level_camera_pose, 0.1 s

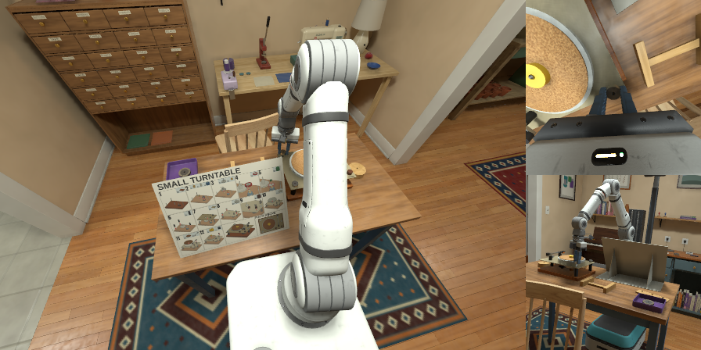R 93 626 637, 0 100 1, -99 0 14, 24. Base. Head -11 51. Camera 1546, 0 78 62, 100 0 0
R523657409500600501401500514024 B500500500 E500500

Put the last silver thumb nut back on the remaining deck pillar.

R523657409500600501401500514000
